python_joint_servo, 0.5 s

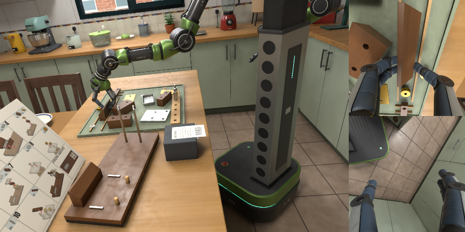R joints 3 -53 126 0 -88 0, 151 -223 856, 42 -2 -91, 91 -4 42, 126, tips 0 -75 146, 12 74 147, -12 74 147. L joints 67 25 66 14 -54 158, 339 768 902, 0 0 -100, 66 75 0, 24, tips 0 21 144, 12 -21 146, -12 -20 146. Torso joints 737. Base. Camera -744 1140 1386, 72 -51 -47, -62 -77 -11
right.servo_j([0.049, -0.921, 2.200, 0.000, -1.544, 0.000])
right.gripper.move(0.126)
right.move_thumb(0.000, -0.075, 0.146)
right.move_index(0.012, 0.074, 0.147)
right.move_middle(-0.012, 0.074, 0.147)
left.servo_j([1.164, 0.440, 1.153, 0.247, -0.935, 2.751])
left.gripper.move(0.024)
left.move_thumb(0.000, 0.021, 0.144)
left.move_index(0.012, -0.021, 0.146)
left.move_middle(-0.012, -0.020, 0.146)
torso.move(0.737)
base.move(0.000, 0.000, 0.000)

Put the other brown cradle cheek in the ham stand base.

right.servo_j([0.053, -0.921, 2.200, -0.001, -1.543, -0.004])
left.servo_j([1.165, 0.436, 1.302, 0.226, -1.076, 2.791])
left.gripper.move(0.009)
left.move_thumb(0.000, 0.000, 0.136)
left.move_index(0.012, -0.003, 0.140)
left.move_middle(-0.012, -0.003, 0.140)
